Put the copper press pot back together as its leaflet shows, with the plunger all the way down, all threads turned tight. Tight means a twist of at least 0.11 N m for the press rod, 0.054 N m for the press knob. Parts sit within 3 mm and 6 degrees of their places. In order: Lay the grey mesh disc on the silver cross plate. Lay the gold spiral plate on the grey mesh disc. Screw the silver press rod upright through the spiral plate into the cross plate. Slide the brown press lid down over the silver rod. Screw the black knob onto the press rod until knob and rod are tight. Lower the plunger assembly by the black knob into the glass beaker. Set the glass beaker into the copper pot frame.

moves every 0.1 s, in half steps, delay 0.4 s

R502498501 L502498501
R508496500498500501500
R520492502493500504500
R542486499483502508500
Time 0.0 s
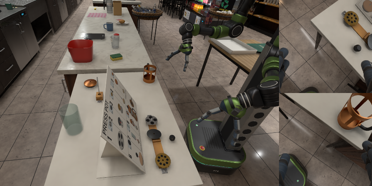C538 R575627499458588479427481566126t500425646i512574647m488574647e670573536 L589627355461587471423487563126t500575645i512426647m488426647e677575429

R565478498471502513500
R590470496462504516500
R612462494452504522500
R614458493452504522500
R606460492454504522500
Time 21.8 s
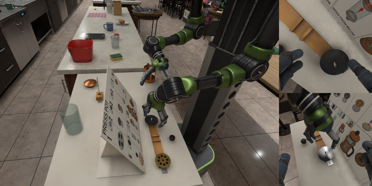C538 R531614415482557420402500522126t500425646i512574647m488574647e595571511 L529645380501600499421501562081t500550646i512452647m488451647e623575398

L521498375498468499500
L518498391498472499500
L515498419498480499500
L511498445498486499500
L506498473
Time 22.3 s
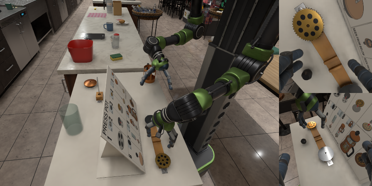C538 R531614415482557420402500522126t500425646i512574647m488574647e595571511 L534645353501600500409501542081t500550646i512452647m488451647e619575395

hold
L501498498
L502498501
hold
hold
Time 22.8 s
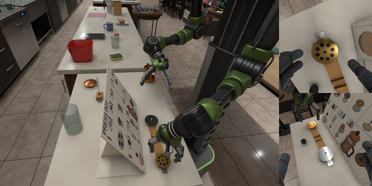C538 R531614415482557420402500522126t500425646i512574647m488574647e595571511 L536645338501600500405501530081t500550646i512452647m488451647e615574390

L502504501
L501512502
L501522502
L499528502
L502534501
L502536501
L502534501
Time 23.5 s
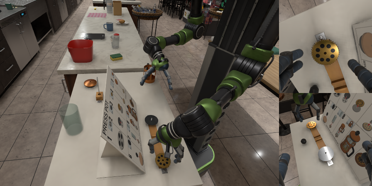C538 R531614415482557420402500522126t500425646i512574647m488574647e595571511 L536646338501600499405501530081t500550646i512452647m488451647e615574390

L502528501
L501518502
L501512502
hold
hold
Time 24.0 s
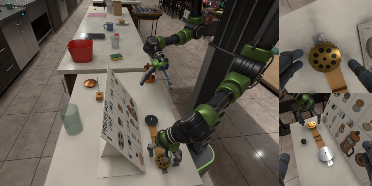C538 R531614415482557420402500522126t500425646i512574647m488574647e595571511 L536653338501600500405501530081t500550646i512452647m488451647e614574388

hold
L502498501
L504498501t500496500i500503500m500503500
Li500504500m500504500
Lt500496500
Lt500495500i500504500m500504500
Lt500495500i500505500m500504500
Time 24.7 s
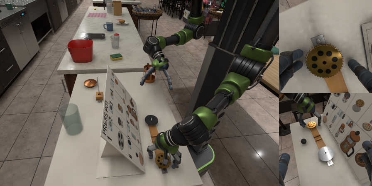C538 R531614415482557420402500522126t500425646i512574647m488574647e595571511 L536656338501600499405501530081t500550646i512452647m488451647e613573388

Lt500495500m500505500
Lt500495500i500505500m500505500
Lt500495500i500505500m500505500
Lt500500499i500505500m500505500
Lt500498500i500501500m500501500
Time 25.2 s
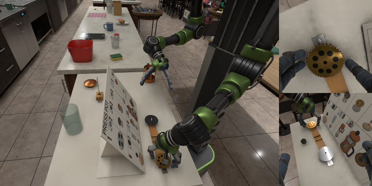C538 R531614415482557420402500522126t500425646i512574647m488574647e595571511 L536656338501600499405501530070t500544646i512457647m488456647e613573388

Lt500494499i500503499m500503499
hold
Lt500493499i500504499m500504499
Li500505500m500505500
hold
hold
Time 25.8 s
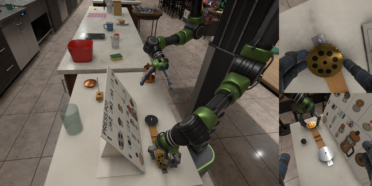C538 R531614415482557420402500522126t500425646i512574647m488574647e595571511 L536656338501600499405501530063t500540645i512460647m488460647e613573388

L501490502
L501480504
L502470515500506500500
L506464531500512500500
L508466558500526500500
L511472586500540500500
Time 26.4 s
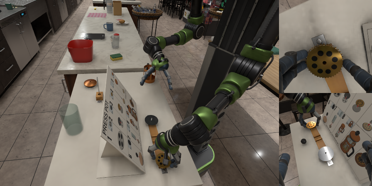C538 R531614415482557420402500522126t500425646i512574647m488574647e595571511 L536656338501600499405501530063t500540645i512460647m488460647e614573388

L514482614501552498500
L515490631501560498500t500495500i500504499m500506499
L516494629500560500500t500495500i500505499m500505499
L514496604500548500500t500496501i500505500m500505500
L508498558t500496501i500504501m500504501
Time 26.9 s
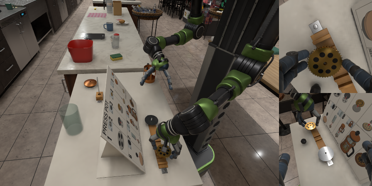C538 R531614415482557420402500522126t500425646i512574647m488574647e595571511 L537649349501600499412502547055t500536645i512464647m488463647e620575395

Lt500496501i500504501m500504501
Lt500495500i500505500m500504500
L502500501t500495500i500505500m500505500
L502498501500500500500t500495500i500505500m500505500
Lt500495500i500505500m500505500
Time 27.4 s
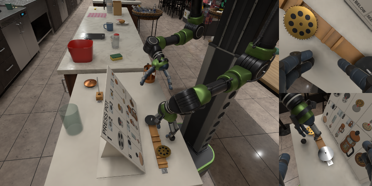C538 R531614415482557420402500522126t500425646i512574647m488574647e595571511 L540648371501600497433503574043t500530645i512470647m488469647e626575399

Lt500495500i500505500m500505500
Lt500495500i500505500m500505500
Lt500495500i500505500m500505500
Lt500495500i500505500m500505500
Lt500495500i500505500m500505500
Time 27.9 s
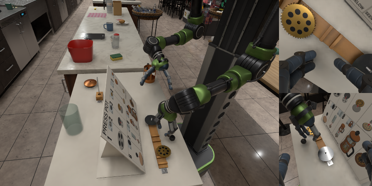C538 R531614415482557420402500522126t500425646i512574647m488574647e595571511 L540648371501600498433503574031t500523646i512476647m488475647e626575399

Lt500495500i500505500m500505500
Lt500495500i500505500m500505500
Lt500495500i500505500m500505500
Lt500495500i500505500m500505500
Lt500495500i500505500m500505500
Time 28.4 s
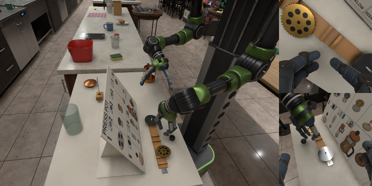C538 R531614415482557420402500522126t500425646i512574647m488574647e595571511 L540648371501600498433503574016t500516646i512483647m488482647e626575399

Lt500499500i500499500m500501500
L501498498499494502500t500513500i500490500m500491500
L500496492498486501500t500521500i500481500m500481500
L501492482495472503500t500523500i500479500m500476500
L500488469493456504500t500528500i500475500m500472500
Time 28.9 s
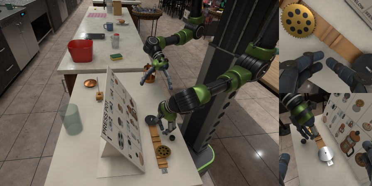C538 R531614415482557420402500522126t500425646i512574647m488574647e595571511 L540648371501600498433503574002t500509646i512490647m488489647e626575399

L499488458490440506500t500525500i500476500m500476500
L498490448490426506500
L497492443488420507500
L496494439487418509500
L497498445487424509500
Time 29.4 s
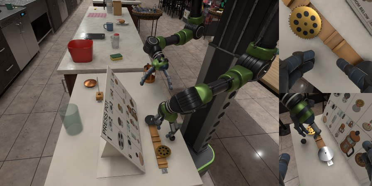C538 R531614415482557420402500522126t500425646i512574647m488574647e595571511 L540647368501600495422503563047t500532646i512469647m488467647e628575400

L497498451490432507500
L498500464490448506500
L499498475493464504500
L500498485495480503500
hold
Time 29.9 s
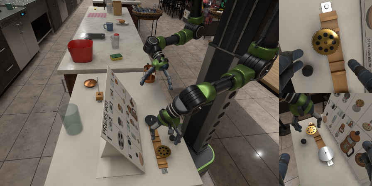C538 R531614415482557420402500522126t500425646i512574647m488574647e595571511 L539645355501599488400502508081t500550646i512452647m488451647e630575402

hold
hold
L502506501
L501514502501500498500
L501522502
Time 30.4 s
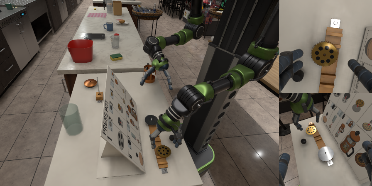C538 R531614415482557420402500522126t500425646i512574647m488574647e595571511 L538645349502599484402499481081t500550646i512452647m488451647e630575401

L501528502
L502534501
L502538501
L502534501
L504528501
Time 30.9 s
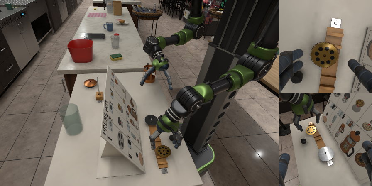C538 R531614415482557420402500522126t500425646i512574647m488574647e595571511 L538648349503599484402500481081t500550646i512452647m488451647e629575401

L502518501
L501512502
L501504502498500499500
hold
hold
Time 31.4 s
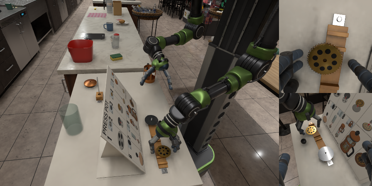C538 R531614415482557420402500522126t500425646i512574647m488574647e595571511 L538656349503599484402500481082t500550646i512452647m488451647e627575400

hold
Lt500497500i500503500m500503500
Lt500496500i500504500m500504500
hold
Lt500496500i500504500m500504500
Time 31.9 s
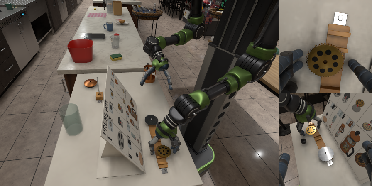C538 R531614415482557420402500522126t500425646i512574647m488574647e595571511 L539657349503599483402500481081t500550646i512452647m488451647e627575400

Lt500496500i500505500m500504500
Lt500496500m500505500
Lt500496500i500505500m500505500
Lt500495500i500505500m500505500
Lt500495500i500505500m500505500
Lt500499500i500500499m500501500
Lt500496499i500503499m500503499
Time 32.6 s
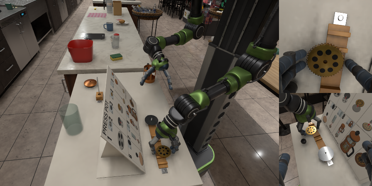C538 R531614415482557420402500522126t500425646i512574647m488574647e595571511 L539657349503599483402500481069t500544646i512458647m488457647e627575400

Lt500494499i500504499m500504499
hold
Li500505500m500505500
hold
hold
L502492501
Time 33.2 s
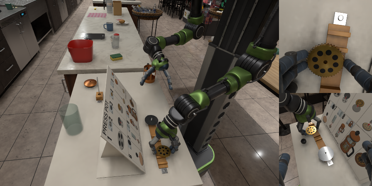C538 R531614415482557420402500522126t500425646i512574647m488574647e595571511 L539657349503599483402500481063t500541645i512461646m488460647e627575400

L502484501
L498474506502504501500
L496466513504510499500
L492464527507522498500
L489468540511534499500
L482476555515548498500
L478484564517554499500
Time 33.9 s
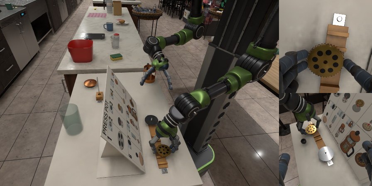C538 R531614415482557420402500522126t500425646i512574647m488574647e595571511 L538654350503599484402500482063t500541645i512461647m488461647e628575400

L476490564517554499500
L479492559515548498500
L484494543511538497500
L489496530509526498500
hold
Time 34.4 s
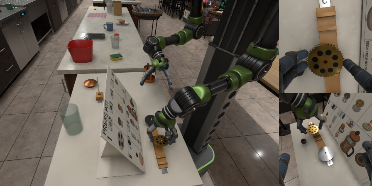C538 R531614415482557420402500522126t500425646i512574647m488574647e595571511 L534648360501600493401502514063t500541645i512461647m488461647e627575400

hold
L501498502
hold
hold
L498498514
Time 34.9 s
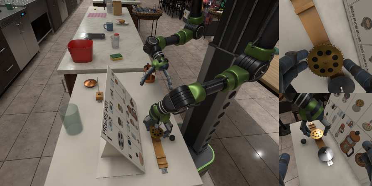C538 R531614415482557420402500522126t500425646i512574647m488574647e595571511 L531648368501600499407501536063t500541645i512461647m488461647e624575398

L498498531
L494496557
L491496576
L489496592
L488498594
L489500582
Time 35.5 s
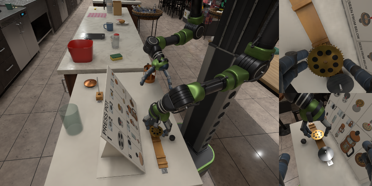C538 R531614415482557420402500522126t500425646i512574647m488574647e595571511 L531648370501600500407501536063t500541645i512461647m488461647e624575399

L491504562
L496510536
L500516516
L501520504
L502522501
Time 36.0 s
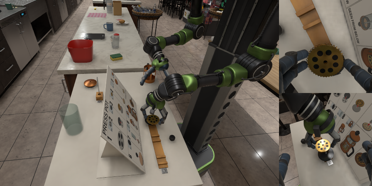C538 R531614415482557420402500522126t500425646i512574647m488574647e595571511 L528647389502600499407502536063t500541645i512461647m488461647e627575400

L502520501
L502518501
L502512501
L502508501
hold
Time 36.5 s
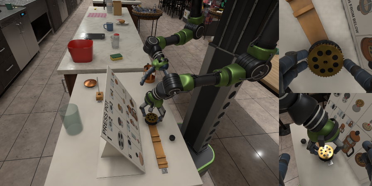C538 R531614415482557420402500522126t500425646i512574647m488574647e595571511 L527651393501600499407502536063t500541645i512461647m488461647e626575400

hold
hold
Lt500497500i500502500m500503500
Lt500499500i500500501m500500501
Lt500502500i500498500m500498500
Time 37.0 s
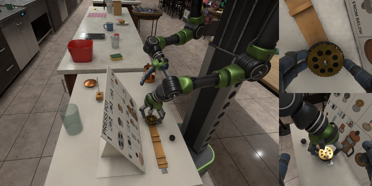C538 R531614415482557420402500522126t500425646i512574647m488574647e595571511 L527654393501600499407501536063t500541645i512461647m488461647e626575399

Lt500503500i500497500m500497500
Lt500504500i500496499m500496499
Lt500505500i500495500m500495500
hold
Li500497500
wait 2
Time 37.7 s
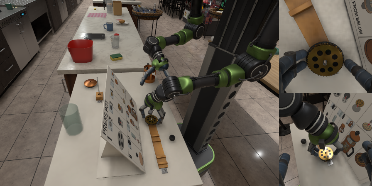C538 R531614415482557420402500522126t500425646i512574647m488574647e595571511 L527654393501600499407501536069t500544645i512458647m488458647e626575399

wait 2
R493502509498504501500t500508500i500492500m500492500 L502492501
R481504515497510503500t500512500i500488500m500488500 L502484501
R460510530492518506500t500511500i500489500m500489500 L504470499
R439516545489526509500t500510499i500490499m500490499 L512460495
R419522558485534515500t500511500i500489500m500489500 L531456486
R406526567483542516500t500511500i500489500m500489500 L551460475
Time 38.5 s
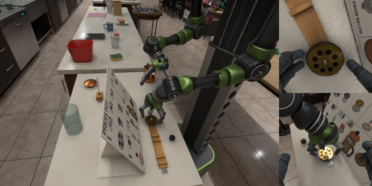C538 R530614415482557420403500522126t500426646i512572647m488572647e595571511 L527654393501600499407501536076t500547645i512454647m488454647e626575399

R398526573481546517500t500512500i500488500m500488500 L580472460
R396528575481546517500t500511500i500489500m500489500 L602484448
R396528575482546518500t500511500i500489500m500489500 L619494440
R394528574482546518500t500512500i500488500m500488500 L624498437
R395528572481548517500t500512500i500488500m500488500 L622500443m500500499
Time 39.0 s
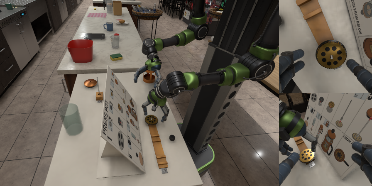C538 R515618425461548421409496542091t500445646i512554647m488554647e600571506 L532646391501600499407501536076t500547645i512454647m488454647e631575400

R392528567481548515500t500512500i500488500m500488500 L618500456
R395524547481548515500t500512500i500488500m500488500 L606500486
R398520523483546516500t500512500i500488500m500488500 L592500522
R410514495484540514500t500504499i500497499m500497499 L578502563
R424508474486536513500t500512497i500491498m500491498 L565500595
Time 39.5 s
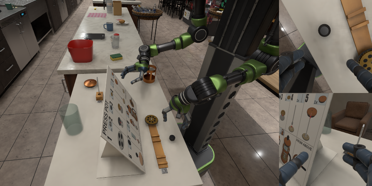C538 R491624442431529434430494571058t500462646i512537647m488537647e596572499 L557644378501600500407501536076t500547645i512454647m488454647e648572411

R445504468489526509500t500503499i500497499m500497499 L554500604
R465502469494518507500t500511497i500491498m500491498 L543500599
R483500481t500498501i500499501m500499501 L533500576
Rt500504500i500497500m500497500 L521500552
Rt500495502i500502501m500502501 L511500528
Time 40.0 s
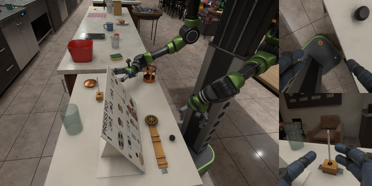C538 R467628446409511459459499591027t500478644i512523646m488523646e581575498 L578644387501600499407501536076t500547645i512454647m488454646e668562421

hold
Ri500502501m500502501
hold
hold
hold
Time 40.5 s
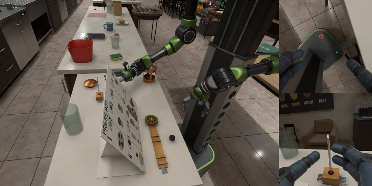C538 R464628443407509464464500593021t500481645i512519646m488519646e578575498 L583644401501600499407501536076t500547645i512454647m488454646e679558408

hold
hold
hold
hold
hold
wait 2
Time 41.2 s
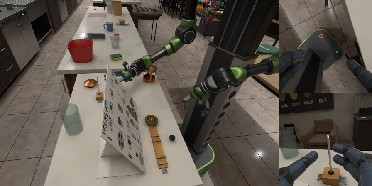C538 R464628443407509464464500593026t500478645i512521647m488521647e578575498 L583644401501600499407501536076t500547645i512454647m488454646e679558409

hold
hold
R500500500
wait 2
R492500498500504500500
R485500496500506500500
R474500495500508500500
R465502492500510500500
R459504491500508500500
R459504491500506500500
R463502490
R471502492
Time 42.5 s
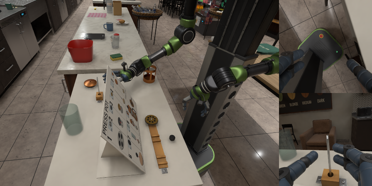C538 R460628442406509468468500595026t500478645i512521647m488521647e575575497 L583644401501600499407501536076t500547645i512454647m488454646e679558409

R479502494
R487500496
hold
hold
hold
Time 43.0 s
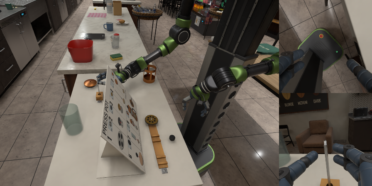C538 R453629440405508471471500596026t500478645i512521647m488521647e568575495 L583644401501600499407501536076t500547645i512454647m488454646e679558409

Rt500505500i500495500m500495500
hold
Ri500494500m500494500
Rt500505500i500494500m500494500
Rt500505500i500494500m500494500
Ri500494500m500494500
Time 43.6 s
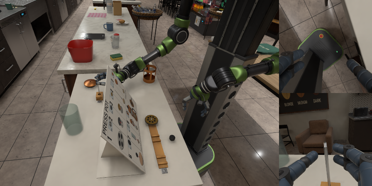C538 R451629440405509471471500596025t500478645i512520647m488520647e566575494 L583644401501600499407501536076t500547645i512454647m488454646e679558409

Rt500505500i500494500m500494500
Rt500505500i500494500m500494500
Rt500505500i500494500m500494500
Rt500501500i500499499m500498499
Rt500504498i500497498m500496498
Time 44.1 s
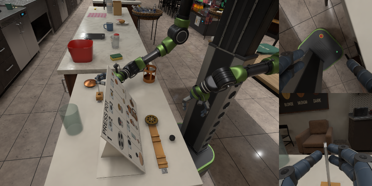C538 R451629440405509471471500596007t500487645i512511647m488511647e566575494 L583644401501600499407501536076t500547645i512454647m488454646e679558409

Rt500508496i500495497m500493496
Rt500510495i500493497m500492496
hold
Ri500493497
Rm500495498
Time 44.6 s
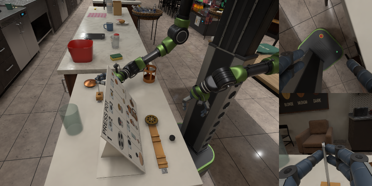C538 R451629440405509471471500596002t500489646i512507647m488508647e566575494 L583644401501600499407501536076t500547645i512454647m488454646e679558409

hold
hold
R503498503t500502499i500498499m500498499
R507496506t500496501i500505501m500505501
Rt500489502i500512501m500512501
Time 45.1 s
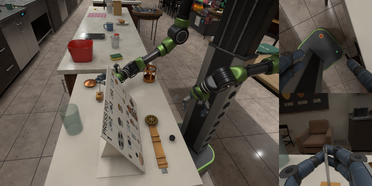C538 R451629440405509471471500596000t500495643i512503645m488503645e566575494 L583644401501600499407501536076t500547645i512454647m488454646e679558409

Rt500487503i500514502m500514502
Ri500511501
Rm500506501
hold
Rt500499500
hold
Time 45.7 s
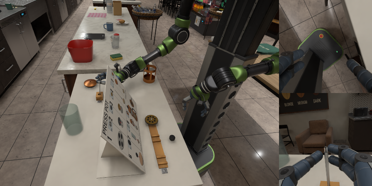C538 R451629440405509471471500596012t500485645i512514646m488514646e567575495 L583644401501600499407501536076t500547645i512454647m488454646e679558409

hold
hold
hold
hold
hold
